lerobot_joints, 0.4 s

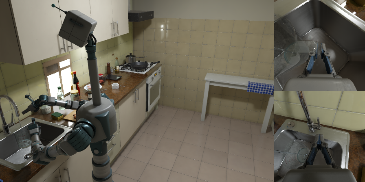R joints 53 38 -37 93 -150 64 32, 709 -283 1049, 84 4 -54, 4 -100 -1, 0. L joints 54 -7 -58 62 -136 50 -9, 597 -220 891, 39 -63 -67, -87 -49 -5, 8. Torso joints 384. Base. Camera -389 1122 1892, 12 -91 -40, -99 -12 0
{"right_j1.pos": 52.7, "right_j2.pos": 38.1, "right_j3.pos": -36.9, "right_j4.pos": 92.8, "right_j5.pos": -150.3, "right_j6.pos": 64.1, "right_j7.pos": 32.2, "right_grip.pos": 0, "left_j1.pos": 54.2, "left_j2.pos": -7.0, "left_j3.pos": -58.2, "left_j4.pos": 61.7, "left_j5.pos": -136.1, "left_j6.pos": 49.8, "left_j7.pos": -9.4, "left_grip.pos": 9, "t1.pos": 383.5, "forward.pos": 0.0, "left.pos": 0.0, "turn_left.pos": 0.0}

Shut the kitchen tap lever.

{"right_j1.pos": 52.7, "right_j2.pos": 38.1, "right_j3.pos": -36.9, "right_j4.pos": 92.9, "right_j5.pos": -150.3, "right_j6.pos": 64.1, "right_j7.pos": 32.3, "right_grip.pos": 0, "left_j1.pos": 54.2, "left_j2.pos": -6.8, "left_j3.pos": -58.3, "left_j4.pos": 62.5, "left_j5.pos": -136.7, "left_j6.pos": 50.1, "left_j7.pos": -8.9, "left_grip.pos": 0, "t1.pos": 383.6, "forward.pos": 0.0, "left.pos": 0.1, "turn_left.pos": 0.0}
